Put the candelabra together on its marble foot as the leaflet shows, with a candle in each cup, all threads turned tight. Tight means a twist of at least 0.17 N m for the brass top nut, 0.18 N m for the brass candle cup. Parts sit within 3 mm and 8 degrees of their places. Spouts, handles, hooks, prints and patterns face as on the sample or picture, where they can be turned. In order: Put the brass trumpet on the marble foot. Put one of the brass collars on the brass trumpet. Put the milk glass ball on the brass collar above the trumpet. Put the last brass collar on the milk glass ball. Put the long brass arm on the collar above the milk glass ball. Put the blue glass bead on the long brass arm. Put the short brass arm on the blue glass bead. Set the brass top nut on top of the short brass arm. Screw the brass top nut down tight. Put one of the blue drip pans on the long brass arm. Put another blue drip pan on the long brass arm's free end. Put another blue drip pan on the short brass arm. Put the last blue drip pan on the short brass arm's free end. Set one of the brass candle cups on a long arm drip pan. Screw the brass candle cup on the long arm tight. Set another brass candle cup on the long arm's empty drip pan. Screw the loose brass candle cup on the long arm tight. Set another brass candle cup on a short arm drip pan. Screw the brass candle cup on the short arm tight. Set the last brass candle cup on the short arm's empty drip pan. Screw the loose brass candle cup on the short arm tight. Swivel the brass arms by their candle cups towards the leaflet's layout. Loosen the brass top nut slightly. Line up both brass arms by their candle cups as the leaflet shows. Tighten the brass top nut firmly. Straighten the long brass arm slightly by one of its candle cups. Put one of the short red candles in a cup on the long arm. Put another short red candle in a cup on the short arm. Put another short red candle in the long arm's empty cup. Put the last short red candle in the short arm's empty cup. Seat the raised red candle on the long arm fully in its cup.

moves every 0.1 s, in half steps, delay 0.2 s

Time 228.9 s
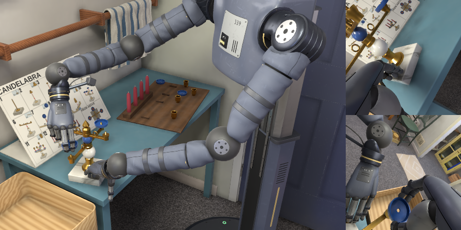C529 R424666497500600500524500403045t515516625i524576625m507575626r490542556l478542551e466614579 L448709498482598509552517416096t515512623i521394624m504394625r487393622l472396602e540639462

R500528500
R502522500
R500516500
R498514500 Lm501504501
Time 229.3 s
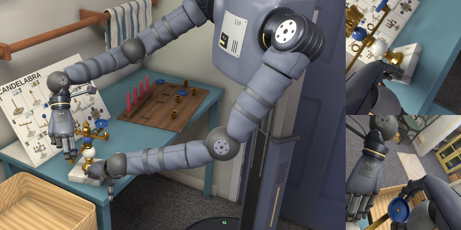C529 R424673497499600500525500403045t515516625i524576625m507575626r490542556l478542551e468616577 L448709498482598509552517416096t515512623i521394624m504394625r487393622l472396602e540639462

hold
hold
hold
Rt500509499i499495500m500496499
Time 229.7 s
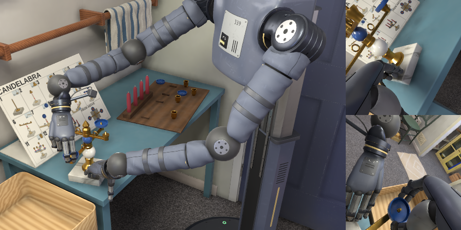C529 R424676497499600500525500403045t515516625i524576625m507575626r490542556l478542551e468617576 L448709498482598509552517416096t515512623i521394624m504394625r487393622l472396602e540639462

Rt500503500i500498500m500498500
Rt500499500i500501500m500501500
Rt500498500i500502500m500502500
Rt500497500i500503500m500503500
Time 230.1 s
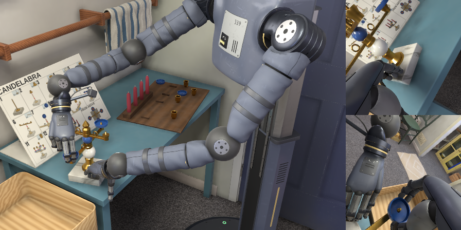C529 R424676497499600500525500403045t515515625i524576626m507576626r490542556l478542551e468617576 L448709498482598509552517416096t515512623i521394624m504394625r487393622l472396602e540639462

Rt500496500i500504500m500504500
Rt500494500i500508500m500509500r500500503l501498502
Rr500499504l500499502
Rm500505500r500498507l501498506
Rr500500504l500499504
